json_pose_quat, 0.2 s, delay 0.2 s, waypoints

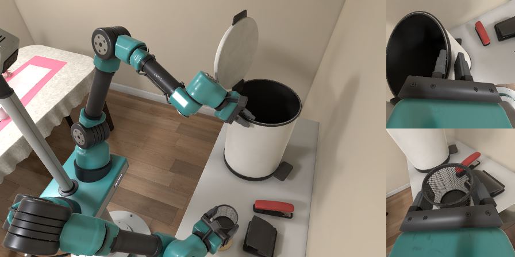R 705 -65 1086, 47 86 -19, 88 -48 -1, 77. L 707 204 1292, 80 4 -59, -36 -77 -53, 21. Camera 721 -451 1941, -20 64 -74, 96 29 -1
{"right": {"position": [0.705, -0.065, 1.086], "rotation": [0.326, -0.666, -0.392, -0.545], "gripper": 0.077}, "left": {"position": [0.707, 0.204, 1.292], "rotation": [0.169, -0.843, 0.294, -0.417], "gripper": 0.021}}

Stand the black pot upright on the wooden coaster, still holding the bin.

{"right": {"position": [0.701, -0.072, 1.023], "rotation": [0.320, -0.668, -0.391, -0.546], "gripper": 0.071}, "left": {"position": [0.708, 0.204, 1.292], "rotation": [0.176, -0.842, 0.291, -0.418], "gripper": 0.015}}
